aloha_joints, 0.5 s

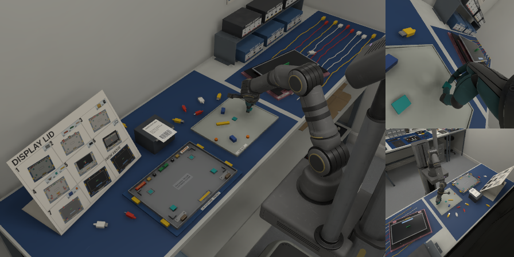R joints 17 30 1 105 -57 37 101, 491 -209 27, 0 0 -100, 30 -95 0, 7, tips 15 25 91, 15 51 92, 6 37 53. Torso joints 537. Base. Camera -199 975 1169, 48 -56 -68, -76 -65 0
[0.289, 0.518, 0.010, 1.833, -0.993, 0.652, 1.760, 0.08, 0.015, 0.025, 0.091, 0.015, 0.051, 0.092, 0.006, 0.037, 0.053, 0.537, 0.000, 0.000, 0.000]

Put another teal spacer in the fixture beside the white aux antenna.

[0.132, 0.328, 0.122, 2.048, -1.088, 0.544, 1.680, 0.00, 0.015, 0.032, 0.088, 0.016, 0.045, 0.089, 0.006, 0.037, 0.053, 0.537, 0.000, 0.000, 0.000]
